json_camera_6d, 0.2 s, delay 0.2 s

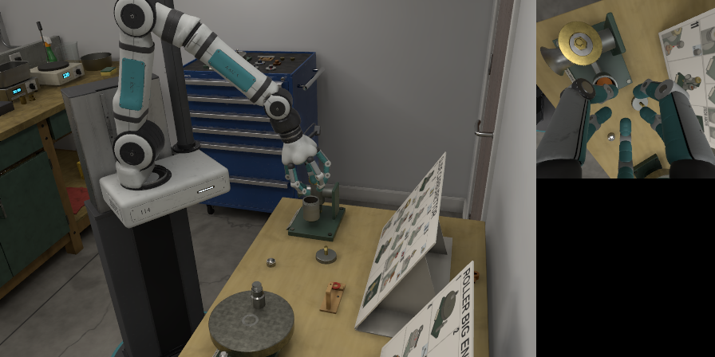R 124 17 1384, 39 83 39, -9 46 -88, 44, tips 0 -30 147, 28 -9 146, 17 24 146, -18 24 147, -28 -9 146. Base. Camera 831, -7 -88 -46
{"arm": {"position": [0.124, 0.017, 1.384], "rotation": [0.918, -0.307, -0.252, -0.089, 0.460, -0.883], "gripper": 0.044, "thumb": [0.000, -0.030, 0.147], "index": [0.028, -0.009, 0.146], "middle": [0.017, 0.024, 0.146], "ring": [-0.018, 0.024, 0.147], "little": [-0.028, -0.009, 0.146]}, "base": [0.000, 0.000, 0.000]}

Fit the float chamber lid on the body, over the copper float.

{"arm": {"position": [0.129, 0.037, 1.375], "rotation": [0.783, -0.558, 0.275, 0.427, 0.162, -0.889], "gripper": 0.044, "thumb": [0.000, -0.030, 0.146], "index": [0.028, -0.009, 0.146], "middle": [0.017, 0.024, 0.146], "ring": [-0.018, 0.024, 0.147], "little": [-0.028, -0.009, 0.146]}, "base": [0.000, 0.000, 0.000]}
